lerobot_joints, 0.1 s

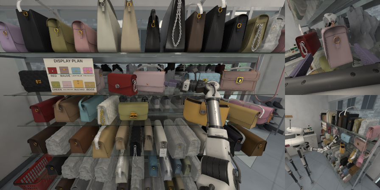R joints 48 86 -26 56 -60 77 -45, 865 -169 1398, 52 85 7, 85 -52 0, 110. Torso joints 659. Base. Head 0 17. Camera 263 0 1497, 96 0 -29, 0 -100 0
{"j1.pos": 47.7, "j2.pos": 86.1, "j3.pos": -25.5, "j4.pos": 56.0, "j5.pos": -59.8, "j6.pos": 77.2, "j7.pos": -44.7, "grip.pos": 100, "t1.pos": 659.5, "forward.pos": 0.0, "left.pos": 0.0, "turn_left.pos": 0.0, "pan.pos": 0.0, "tilt.pos": 17.1}

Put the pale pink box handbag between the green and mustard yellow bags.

{"j1.pos": 46.8, "j2.pos": 85.5, "j3.pos": -27.5, "j4.pos": 59.1, "j5.pos": -63.1, "j6.pos": 71.1, "j7.pos": -42.6, "grip.pos": 100, "t1.pos": 659.5, "forward.pos": 0.0, "left.pos": 0.1, "turn_left.pos": 0.0, "pan.pos": 0.0, "tilt.pos": 17.1}
